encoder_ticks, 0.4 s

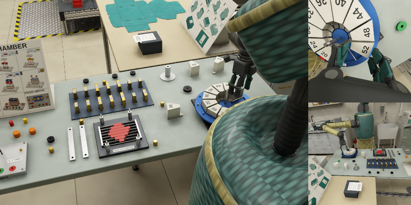R joints 124 80 51 124 92 82 -153, 560 -441 98, 0 1 -100, 25 -97 -1, 63. Torso joints 649. Base. Camera -159 391 899, 66 -39 -64, -51 -86 -1
3461,2962,2625,3456,3091,2984,307,63,649,0,0,2048

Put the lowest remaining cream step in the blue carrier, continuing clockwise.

3500,2931,2664,3452,3155,3035,363,66,648,0,0,2048
